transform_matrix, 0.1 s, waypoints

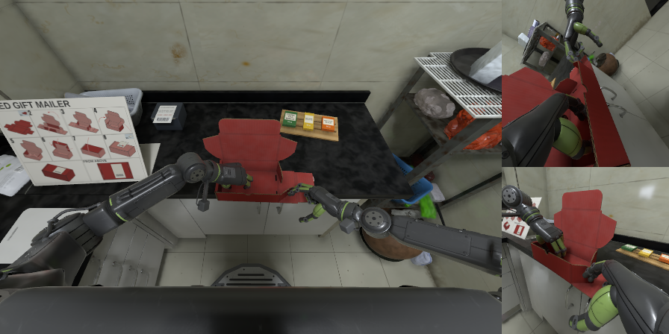R 346 -155 823, 3 62 -79, 92 29 27, 74, tips 15 2 124, 24 91 125, 7 91 125, -10 40 67, -22 39 60. L 428 50 812, 26 -1 -97, -14 99 -5, 42, tips 15 -18 125, 24 -75 125, 6 -75 125, -10 -40 66, -21 -39 59. Base. Head 0 55. Camera 89 -1 1413, 58 0 -82, 0 -100 0
right matrix: -0.394 0.919 0.032 0.346 0.732 0.293 0.616 -0.155 0.556 0.266 -0.787 0.823; gripper: 0.074; thumb: 0.015 0.002 0.124; index: 0.024 0.091 0.125; middle: 0.007 0.091 0.125; ring: -0.010 0.040 0.067; little: -0.022 0.039 0.060
left matrix: -0.957 -0.136 0.256 0.428 -0.143 0.990 -0.009 0.050 -0.252 -0.045 -0.967 0.812; gripper: 0.042; thumb: 0.015 -0.018 0.125; index: 0.024 -0.075 0.125; middle: 0.006 -0.075 0.125; ring: -0.010 -0.040 0.066; little: -0.021 -0.039 0.059
base: 0.000 0.000 0.000
head: 0.002 0.960

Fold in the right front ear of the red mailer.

right matrix: -0.388 0.921 0.030 0.365 0.734 0.289 0.615 -0.139 0.557 0.261 -0.788 0.823; gripper: 0.075; thumb: 0.015 0.001 0.124; index: 0.024 0.092 0.125; middle: 0.006 0.092 0.125; little: -0.021 0.039 0.060
left matrix: -0.960 -0.132 0.247 0.428 -0.143 0.989 -0.025 0.050 -0.242 -0.059 -0.969 0.800; gripper: 0.026; thumb: 0.018 -0.024 0.125; little: -0.022 -0.039 0.058
base: 0.000 0.000 -0.001
head: 0.015 0.956
